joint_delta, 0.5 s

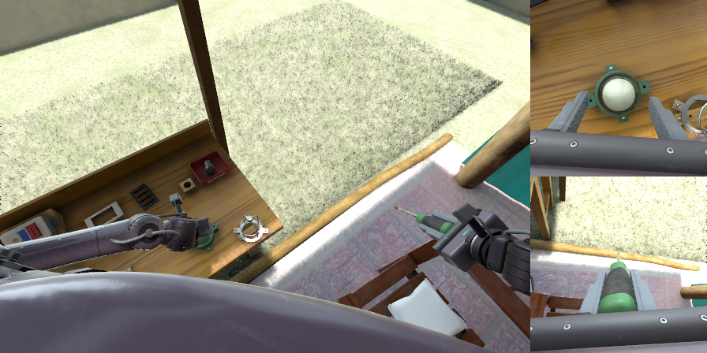R joints 93 107 -122 135 -26 -21 -141, 404 -315 312, 61 18 -77, 71 -55 44, 29. L joints -1 62 -51 114 -18 -60 -68, 345 279 111, 36 19 -91, 47 -88 0, 76. Torso joints 923. Base. Head 11 57. Camera 122 13 840, 53 11 -84, 20 -98 0

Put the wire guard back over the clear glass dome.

R501499501499499501501471 L457359648571257343597495 B500500500
